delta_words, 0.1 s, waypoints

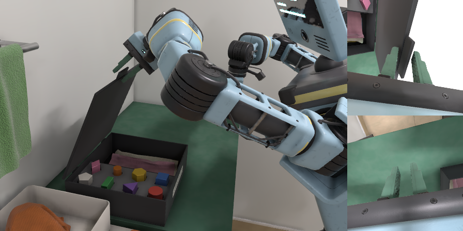R 249 415 1075, 0 100 0, -22 -1 -98, 20. L -137 252 860, -69 70 15, -69 -71 15, 26. Base. Camera 629, 2 40 92, 100 -6 0

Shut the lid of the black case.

R left 1 tipaway 0 L right 32 down 7 near 8 tipleft 3 close 1 B500500500
